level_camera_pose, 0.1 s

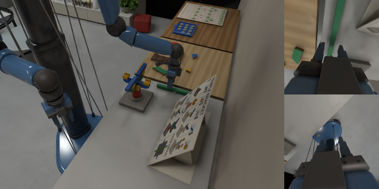R -307 663 486, 0 100 0, -81 0 -59, 46. L 182 784 852, 0 100 0, -36 0 -93, 46. Base. Camera 842, 1 72 70, 100 -2 0
R423666371500600500419500441046 L546696463500600500464500407046 B500500500

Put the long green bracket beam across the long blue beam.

R423666372 L545699463500600500464500407046
